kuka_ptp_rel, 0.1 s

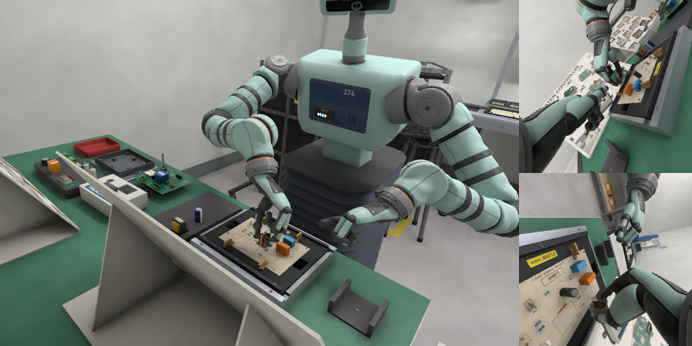R joints 75 17 -48 83 72 -74 -11, 571 115 73, 47 0 -88, 0 100 0, 9, tips 13 24 105, 13 56 105, 6 37 56. L joints 14 48 -3 133 55 -68 29, 491 246 65, 42 -5 -91, -80 45 -39, 0, tips 54 -81 67, 19 -43 63, 4 -43 66. Torso joints 176. Camera 972 413 448, -70 -56 -43, -65 76 7

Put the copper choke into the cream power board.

R: PTP_REL {A1 -0.08, A2 -0.84, A3 -0.38, A4 -0.82, A5 -0.83, A6 0.64, A7 -0.07}
R: GRIP(0.0)
